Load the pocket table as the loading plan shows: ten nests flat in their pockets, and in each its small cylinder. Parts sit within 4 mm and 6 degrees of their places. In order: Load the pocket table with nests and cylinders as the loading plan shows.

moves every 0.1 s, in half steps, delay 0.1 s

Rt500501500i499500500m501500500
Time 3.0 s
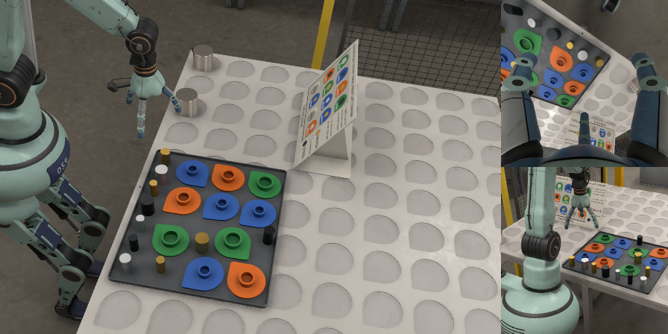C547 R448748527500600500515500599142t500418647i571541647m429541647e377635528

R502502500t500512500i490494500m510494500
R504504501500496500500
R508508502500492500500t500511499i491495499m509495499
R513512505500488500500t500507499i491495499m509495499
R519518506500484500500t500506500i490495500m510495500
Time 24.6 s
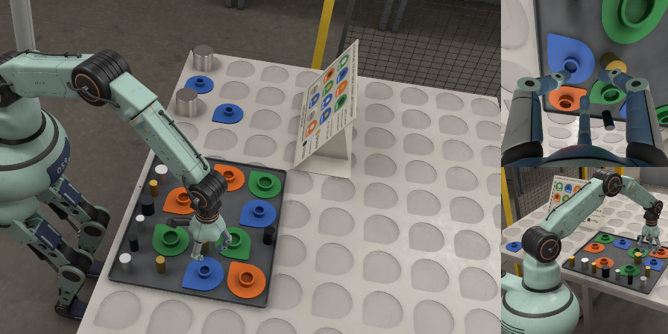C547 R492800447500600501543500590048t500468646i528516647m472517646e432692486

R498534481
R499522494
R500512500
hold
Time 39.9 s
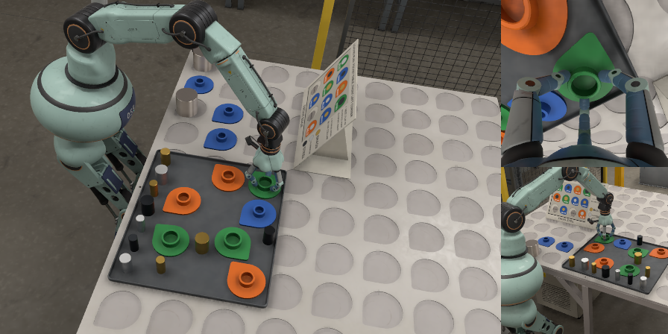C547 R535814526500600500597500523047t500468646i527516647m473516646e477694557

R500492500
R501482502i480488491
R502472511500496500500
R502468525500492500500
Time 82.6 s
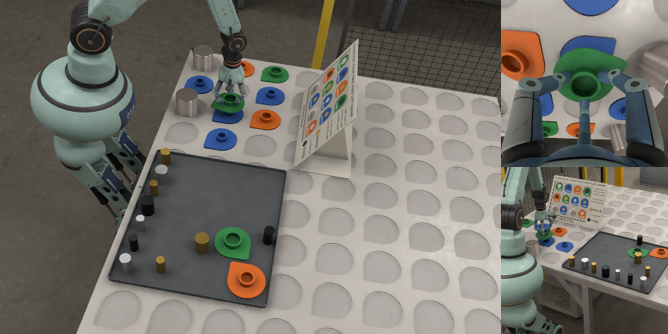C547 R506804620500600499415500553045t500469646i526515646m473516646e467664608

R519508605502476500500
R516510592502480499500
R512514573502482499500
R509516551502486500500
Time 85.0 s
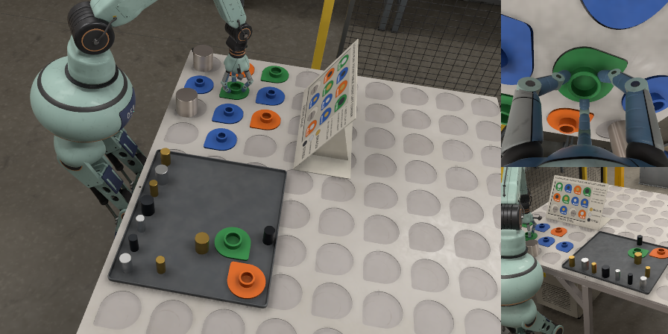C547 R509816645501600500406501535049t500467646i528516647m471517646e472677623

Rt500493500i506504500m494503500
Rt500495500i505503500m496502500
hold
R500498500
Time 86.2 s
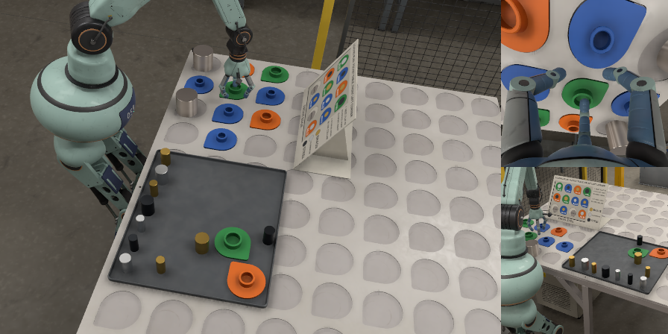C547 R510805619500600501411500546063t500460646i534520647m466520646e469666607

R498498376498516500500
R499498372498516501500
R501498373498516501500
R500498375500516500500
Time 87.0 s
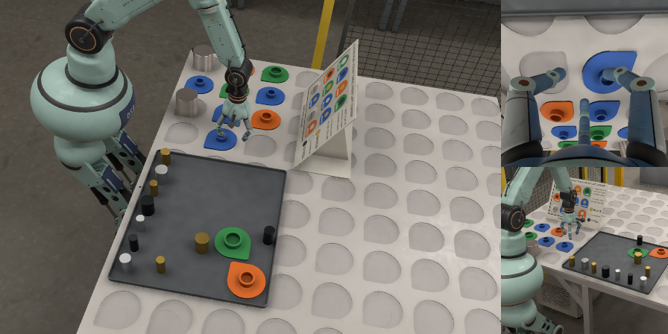C547 R510804565501600501425500567063t500460646i534520647m465520646e467666577

R498498374498516501500
R499498372498516501500
R501498373498516500500
R498500374498518500500
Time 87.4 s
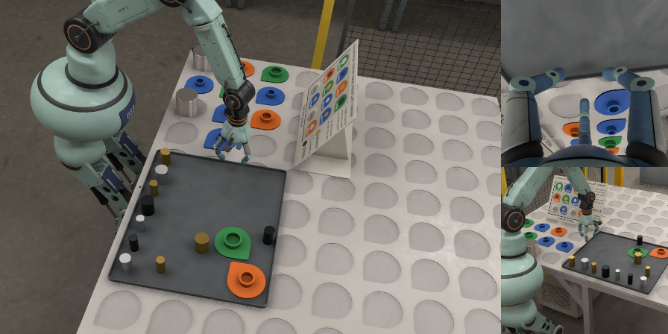C547 R510804537500600501434500575063t500460646i534520647m465520646e466671563

R498498376498518500500
R500498377498516500500
R498498374498516501500
R498500374500516502500
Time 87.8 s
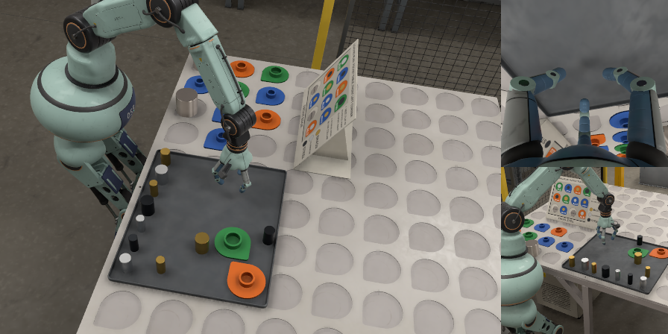C547 R510803510500600500444500583063t500460646i534520647m465520646e464678550

R500502377498516500500
R499502379498516500500
R498504393498514500500
R497506405498512500500
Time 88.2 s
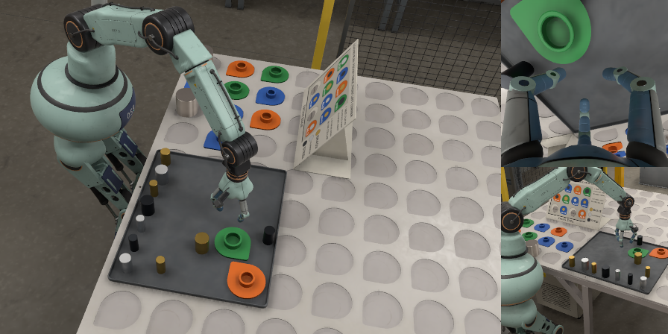C547 R510804484500600501454499589063t500460646i534520647m465520646e462691537

R499508426498510500500
R501510443498508500500
R501510461498506500500
R501510480
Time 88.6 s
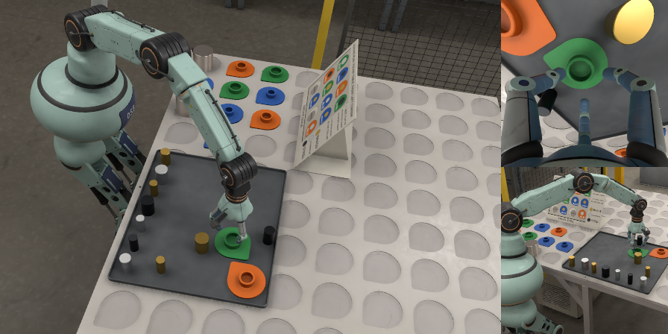C547 R510806471499600500460500592063t500460646i534520647m465520646e461702530

R502506492
R500502498
hold
hold
R500512502
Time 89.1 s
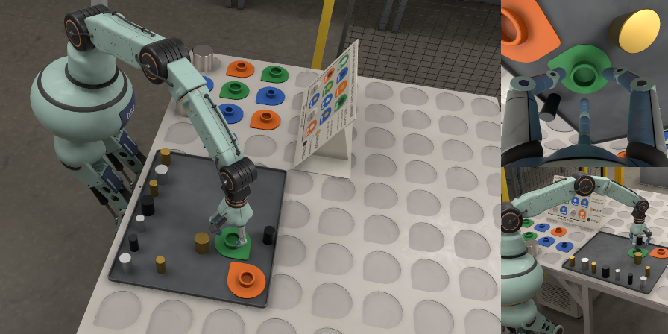C547 R510807470500600500460500592063t500460646i534520647m465520646e461704530

R500522502
R500528500
R502528500t500503500i498498500m503498500
R502522500t500504499i494497499m505497499
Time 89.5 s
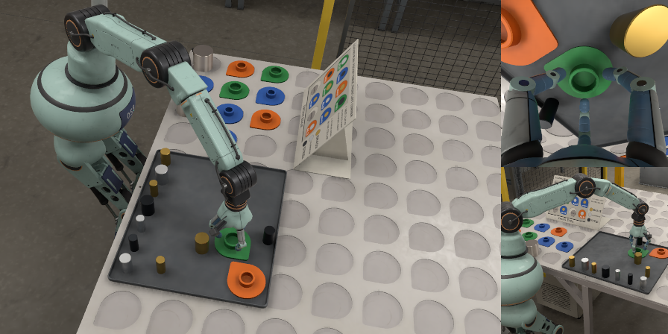C547 R510812470500600500460500592063t500460646i534520647m466520646e462707529

R500514500t500504500i496498500m503498500
R500506500t500504500i496498500m504498500
Rt500504501i497498501m503498501
Rt500504500i496498500
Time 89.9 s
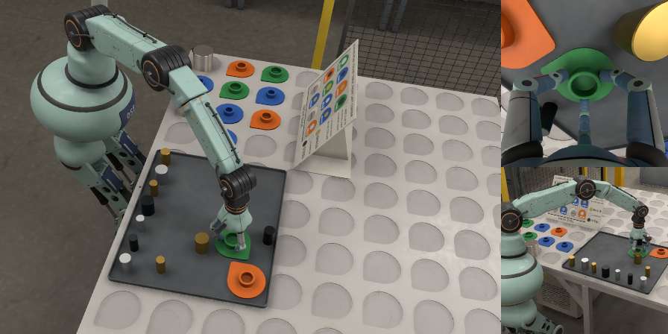C547 R510814470500600500460500592052t500466646i529517647m470517646e462709529

Rt500504500i496497500m504498500
Rt500501500i499499500m501500500
Rt500507498i491495497m508495497
Rt500513496i483490493m516491494
Rt500518494i478487490m521487491
R501492504500502500500m521488491
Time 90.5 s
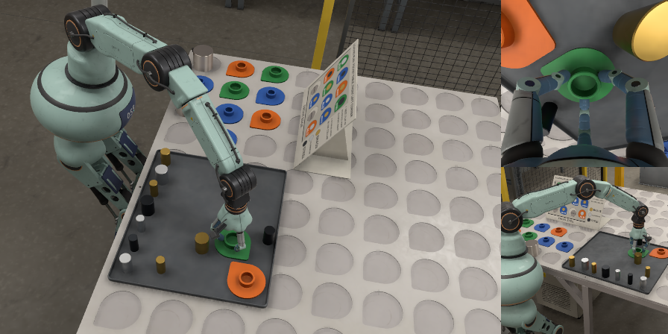C547 R510814470500600500460500592047t500468646i527516646m472516646e462709529

R502484511500506500500
R508480528500514500500
R511480550502522500500
R516480572500532500500
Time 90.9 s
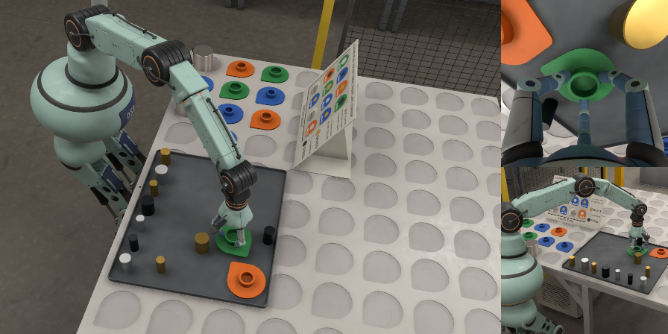C547 R511811475500600500467500594047t500468646i527516646m472515646e463702532

R522482589500540500500
R526486607500546500500
R528490617502552500500
R529492624502556500500
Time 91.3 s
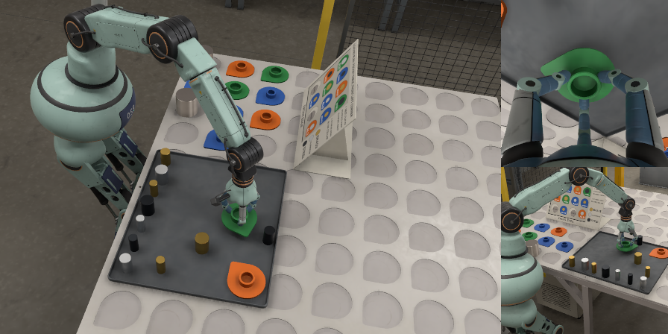C547 R516808496500600499498501600047t500468646i527516646m472515646e467689544

R529494624502556500500
R529496622502554500500
R530496620502554500500
R529496622502554500500
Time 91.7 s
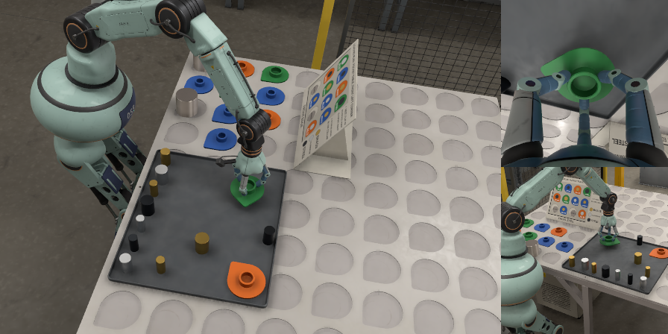C547 R522807523500600500539500592047t500468646i527516646m472515646e471681558

R527498621500554500500
R528500619500554500500
R528500619502554500500i481487491m521490491
R526502611502550499500
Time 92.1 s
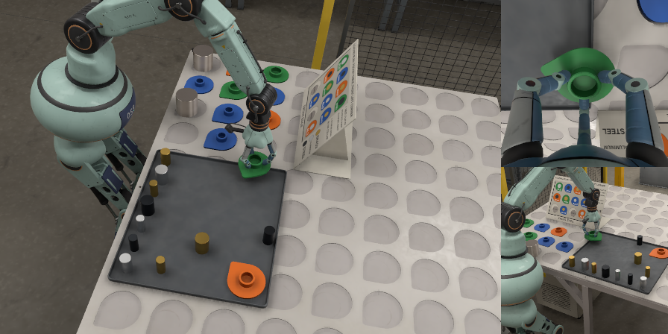C547 R528806549500600499573501569047t500468646i527516646m472515646e475678572

R523504594502544499500
R520506574502536500500
R514508557502526500500
R508510537500516500500
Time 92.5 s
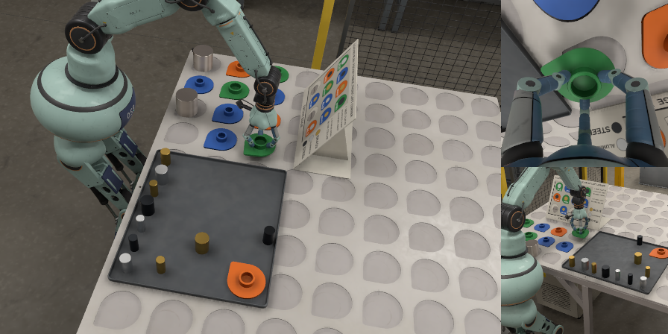C547 R532808568500600500590500544047t500468646i527516646m473516646e477679581

R503510521500508500500
R502506509
hold
hold
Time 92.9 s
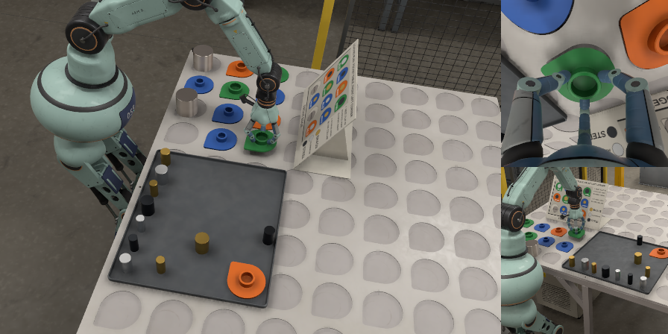C547 R533809572500600500592500539047t500468646i527516646m473516646e478680582

hold
R500510498499500498500
R502520499497498497500
R502524499497498497500
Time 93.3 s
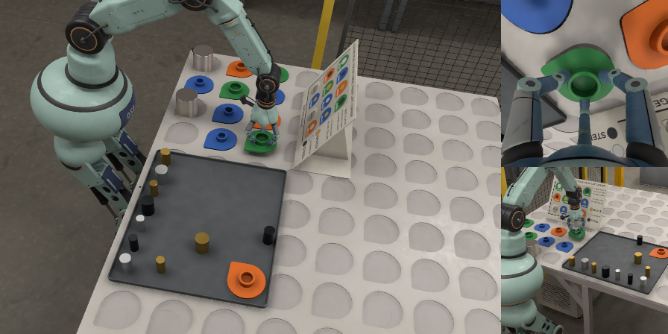C547 R533812572501600499592500540047t500468646i527516646m473516646e479681582

R502520500497500497500
R500514500m520489492
R498508501500500500500
R495504503
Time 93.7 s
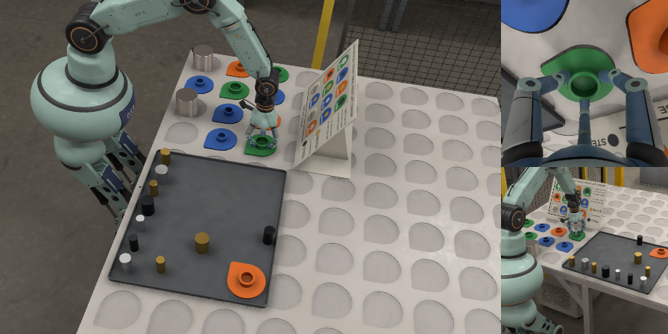C547 R533815572502600497592499540047t500468646i527516646m473516646e480683582

R495502503501500502500
R500502502503500503500
R500504500505500503500t500512496i485490494m515491494
R500502498505500503500t500504499i495497499m505497499
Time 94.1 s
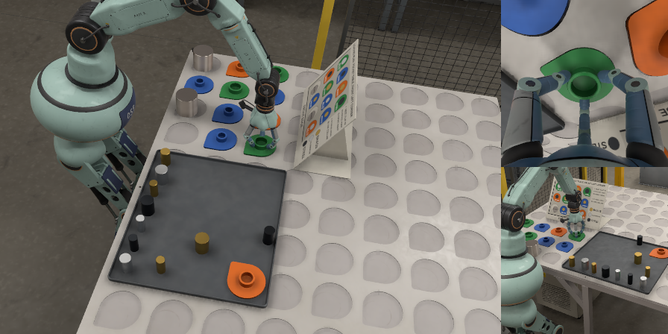C547 R533816572500600500592500539047t500468646i527516646m473516646e480684582

Rt500499500i501500500m499501500
R500500498t500497500i503501500m498502500
Rt500495500i504502500m496503500
Rt500494500i506503500m495503500
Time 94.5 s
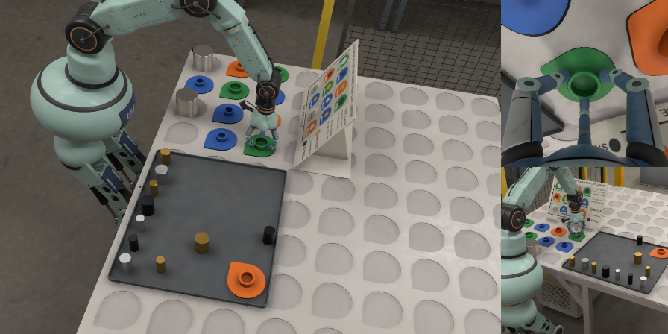C547 R533816572499600501592500540053t500465647i530517647m470518646e480684581

Rt500496500m496502500
Ri503502500
hold
R500492500
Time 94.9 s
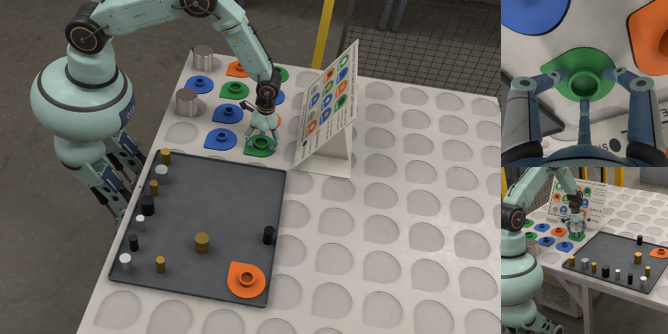C547 R533816572499600501592500540062t500461647i534520647m467520646e480684581

R502480499
R512464493
R524452483i499499500
R540446468t500505499i494496499m506496499
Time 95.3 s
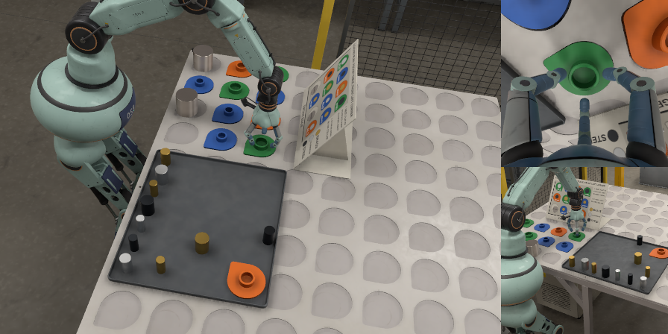C547 R535809571499600501592500540062t500461647i534520647m466520646e479681581

R553446457498498500500t500503500i497498500m502498500
R555456457t500507499i492496498m508495498
R552466463t500500501i501501500m499501500
R543480467t500499500
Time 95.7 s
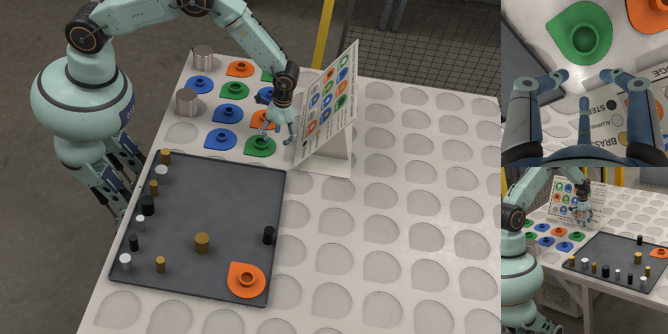C547 R547799562499600500591500540049t500466646i528516646m472516645e480684578

R535490473m497502501
R522502485t500499500
R510508492
hold
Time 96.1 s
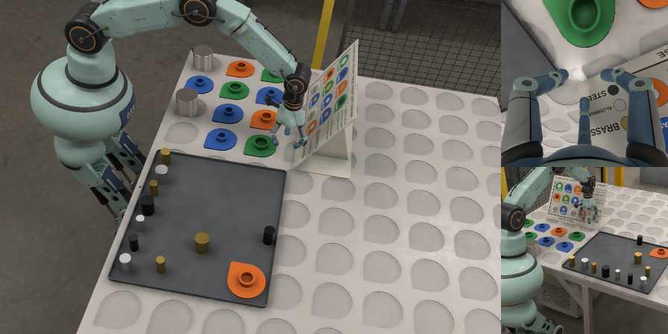C547 R552799558499600500591500540056t500464646i531518646m469518646e482689576

R500502500
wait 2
B499499500
B496495500
B492491500
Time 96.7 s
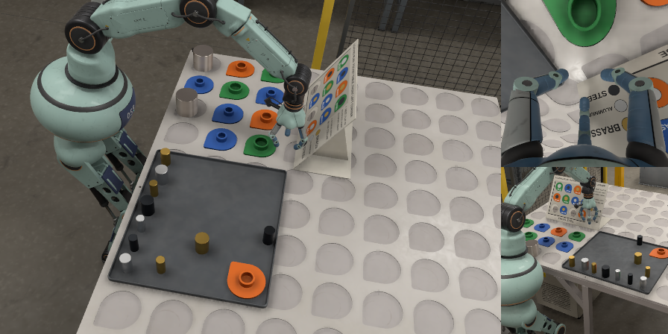C547 R552799558500600500591500540056t500464647i531518646m469518646e481689575

B488486500
B485482500
B482478500
B478474500
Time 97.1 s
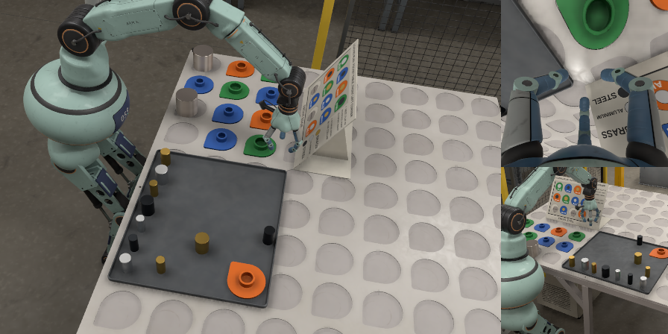C547 R546799552500600500591500540056t500464647i531518646m469518646e473689569

B475471500
B473468500
B471465500
B471465500
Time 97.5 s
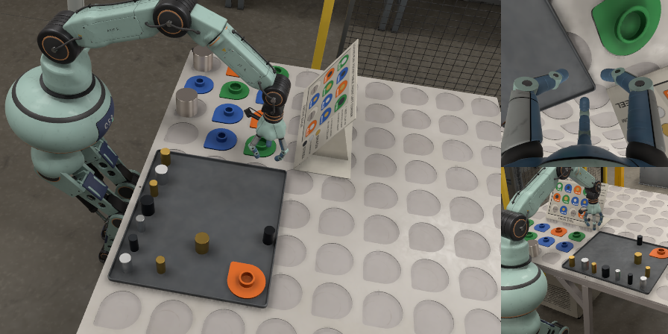C547 R532799541500600500591500540056t500464647i531518646m469518646e460689557

B470464500
B468462500
B468462500
B469464500
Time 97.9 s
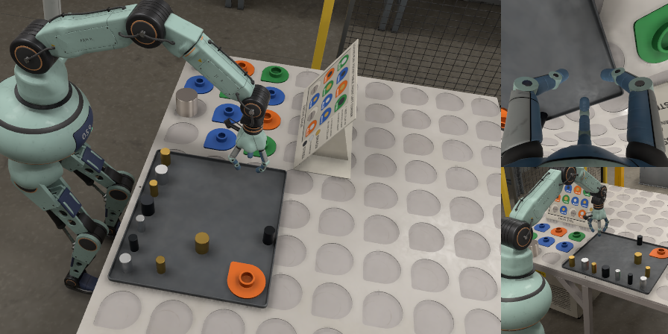C547 R517799527500600500591500540056t500464647i531518646m469518646e444689543

B471465500
B473467500
B474469500
B476472500
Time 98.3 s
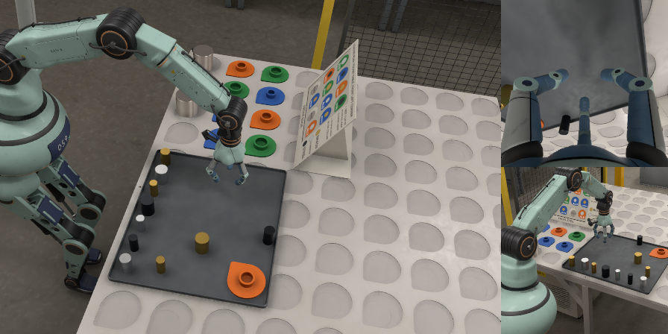C547 R502799514500600500591500540056t500464647i531518646m469518646e430689531

B479475500
B483479500
B486484500
B489488500
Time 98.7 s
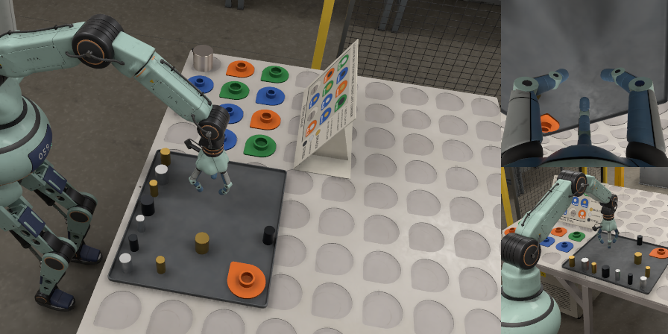C547 R492799505500600500591500540056t500464647i531518646m469518646e420689523

B494492500
hold
R504502501500498500500 B502497500
B505494500
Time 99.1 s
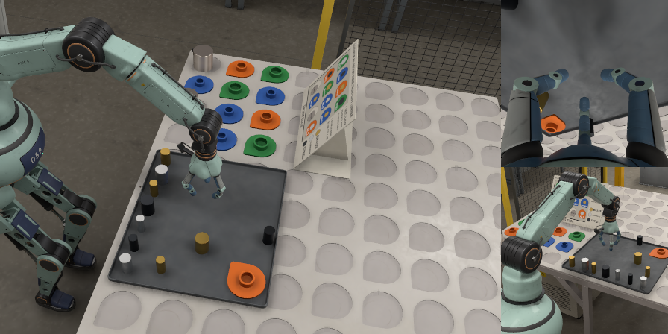C547 R489799503500600500591500541056t500464647i531518646m469518646e419689520

B508488500
R499500496 B511483500
B515478500
B518474500
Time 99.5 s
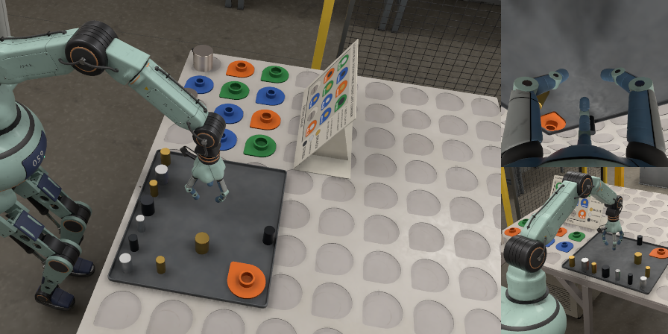C547 R492799497500600500591500541056t500464647i531518646m469518646e422689513

B520471500
B522469500
B524466500
B525464500
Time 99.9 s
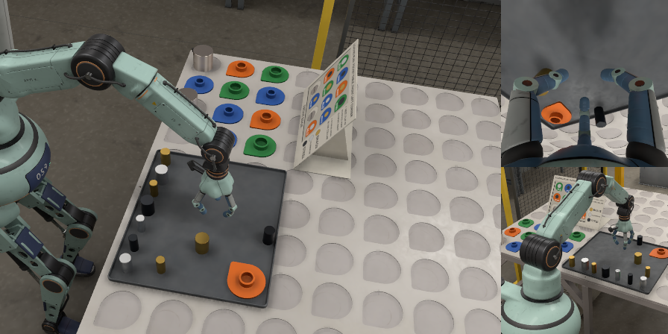C547 R499799483500600500591500541056t500464647i531518646m469518646e429689498

B526463500
B526464500
B526463500
B525464500
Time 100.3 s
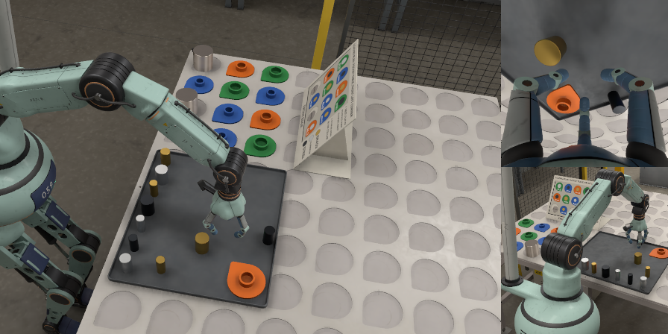C547 R508799465500600500591500541056t500464647i531518646m469518646e438689480

B524467501
B522469501
B520471500
B518475500
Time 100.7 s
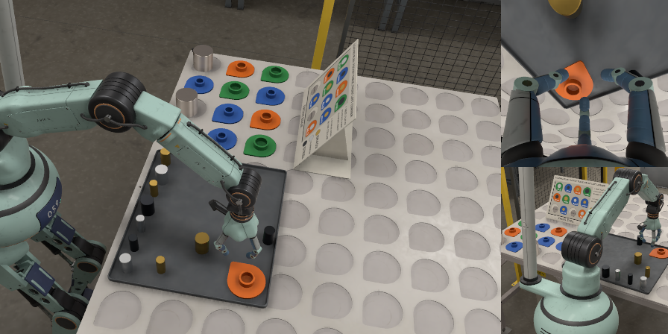C547 R516799449500600500591500541056t500464647i531518646m469518646e446689465

B515480500
B512484500
B508488500
B505492500
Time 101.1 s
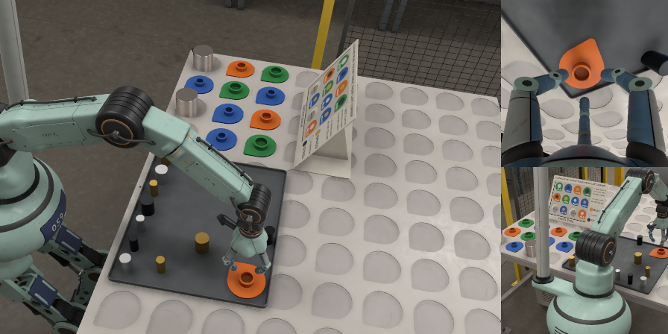C547 R521799440500600500591500541056t500464647i531518646m469518646e450689457

hold
hold
hold
hold
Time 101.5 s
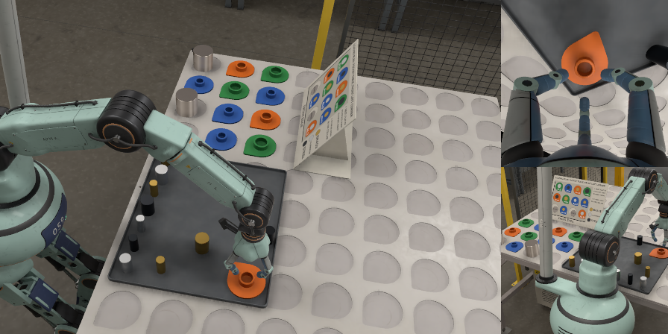C547 R521799439500600500591500541056t500464647i531518646m469518646e450689456

hold
R500518500
R500536500
R500544500
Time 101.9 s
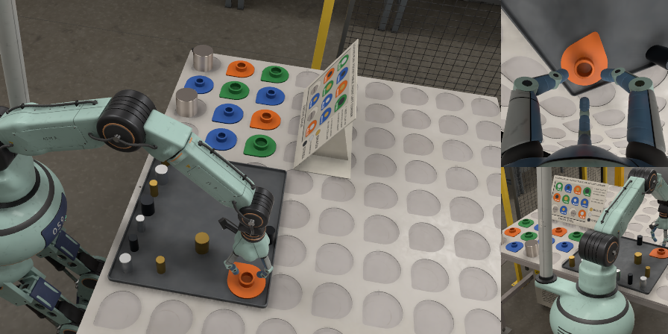C547 R521801439500600500591500541056t500464647i531518646m469518646e451691456

R500540500
R500534500
R500528500
R498524500
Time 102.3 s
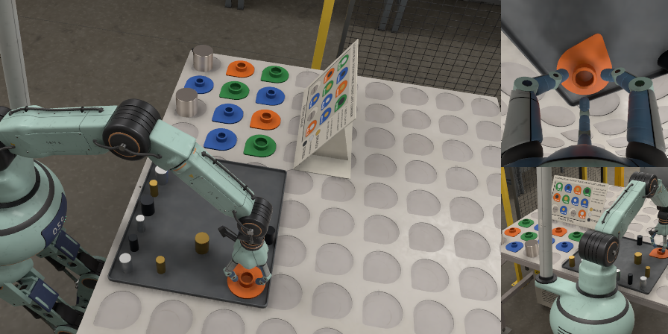C547 R521809438500600500591500541056t500464647i531518646m469518646e453696455

R500522500t500503500i497498500m503498500
R500516500t500504499i495497499m505497499
R500510500t500504500i497498500m503498500
Rt500504500i497498500m503498500
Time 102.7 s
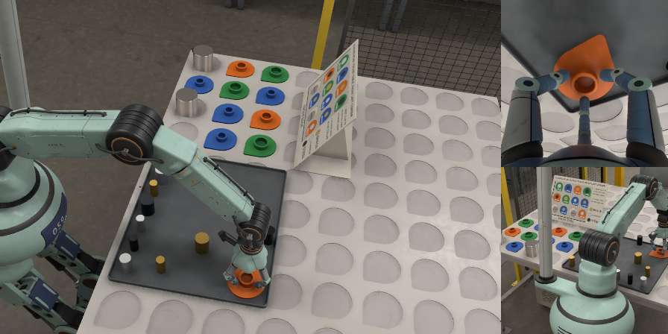C547 R521814438500600500591500541049t500467646i528516646m472516646e454698455

Rt500504501i497498501m503498501
Rt500504500
Rt500505500i496498500m504498500
Rt500501500i495497500m505497500
